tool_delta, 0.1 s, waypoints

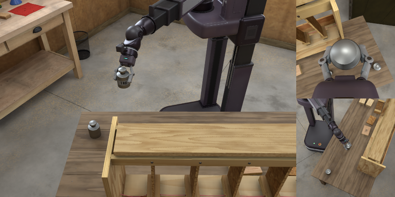R -122 648 867, -26 63 -74, -94 1 33, 50. Camera 1862, -2 65 76, 100 3 0

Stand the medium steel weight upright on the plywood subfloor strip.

R501494499500501500490
